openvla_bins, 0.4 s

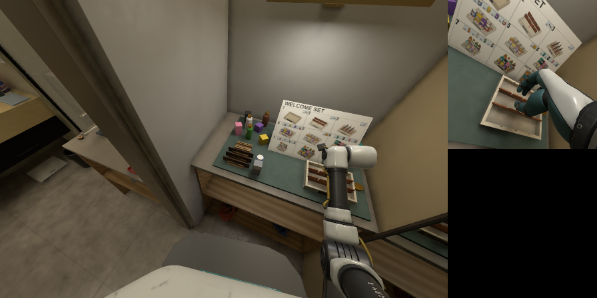R 472 77 690, 1 65 76, 49 -67 56, 20, tips 15 29 124, 24 64 125, 7 64 125, -10 40 66, -22 39 60. Base. Camera 717, 0 -66 -75

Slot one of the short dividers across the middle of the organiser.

127 128 127 128 128 128 53 128 128 128 128 128 128 128 128 128 128 128 128 128 128 128 116 132 160
